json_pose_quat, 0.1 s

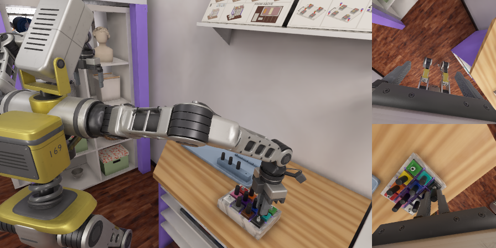R 47 -692 102, 0 0 -100, -93 -36 0, 16. L 390 101 334, 0 0 -100, 0 -100 0, 110. Base. Camera -502 -529 628, 89 16 -43, 20 -98 5
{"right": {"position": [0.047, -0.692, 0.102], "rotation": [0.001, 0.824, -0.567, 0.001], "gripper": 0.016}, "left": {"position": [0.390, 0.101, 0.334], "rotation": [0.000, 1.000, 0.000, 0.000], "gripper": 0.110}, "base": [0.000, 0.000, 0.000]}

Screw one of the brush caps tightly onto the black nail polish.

{"right": {"position": [0.047, -0.692, 0.096], "gripper": 0.010}}
